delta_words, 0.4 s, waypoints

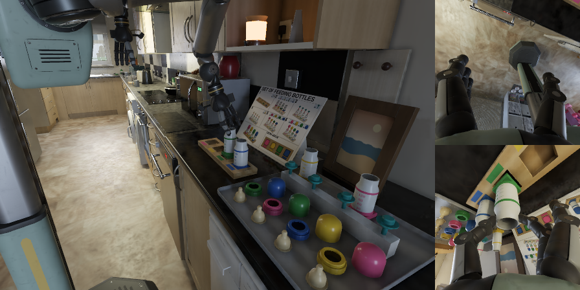R 48 275 859, 34 94 -10, 27 1 96, 34, tips 0 -27 145, 23 78 145, 0 25 146, -23 78 145. L -412 32 1103, 0 100 1, 63 1 -77, 126, tips 0 76 145, 23 -74 147, 0 -74 147, -23 -74 147. Base. Camera 1331, 0 37 93, 100 0 0

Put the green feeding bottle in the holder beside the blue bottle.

R left 1 down 3 away 1 tipaway 0 close 14t500513497i500500500m500481494r500500500 L right 0 B500500500
